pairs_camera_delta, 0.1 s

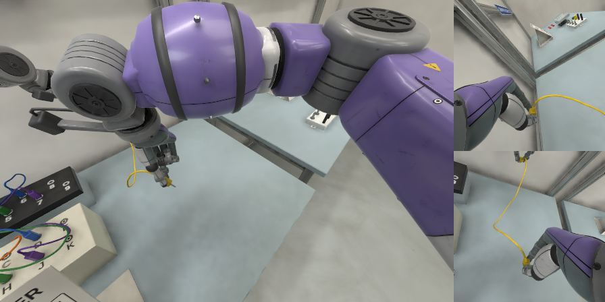R -139 60 345, 14 91 40, -12 -38 92, 1, tips 15 37 124, 16 59 125, 6 45 62, -10 43 56. L -384 -115 515, -2 60 80, -49 69 -53, 1, tips 16 -36 124, 16 -59 125, 7 -45 62, -11 -44 55. Base. Head 0 46. Camera 512, 0 -70 -72

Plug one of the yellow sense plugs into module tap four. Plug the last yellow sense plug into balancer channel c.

R: position x=+0 y=+0 z=+0 grip=-1 thumb thumb_x=+2 thumb_y=+14 thumb_z=-5 index index_x=+2 index_y=-14 index_z=-5 middle middle_x=+0 middle_y=+0 middle_z=+0 ring ring_x=+0 ring_y=+0 ring_z=+1 | L: position x=+0 y=+0 z=+0 grip=-1 thumb thumb_x=+2 thumb_y=-12 thumb_z=-4 index index_x=+2 index_y=+12 index_z=-4 middle middle_x=+0 middle_y=+0 middle_z=+0 ring ring_x=+0 ring_y=+0 ring_z=+0 | base forward=+0 left=+0 turn_left=+0.0
